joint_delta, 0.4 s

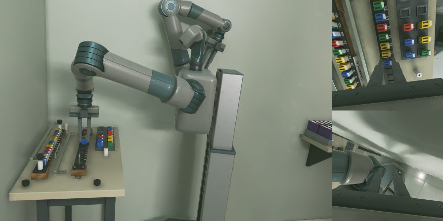R joints 155 -8 16 132 9 92 77, -7 -305 416, 33 -6 -94, -83 -50 -26, 30. L joints 115 31 -126 113 -77 61 -2, 550 161 53, 0 -1 -100, -96 -28 0, 24. Torso joints 686. Base. Camera 107 1353 545, 5 -97 -25, -99 -8 9

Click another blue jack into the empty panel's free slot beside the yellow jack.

R501501501499500500500500 L500491499498500504506476 B500500500
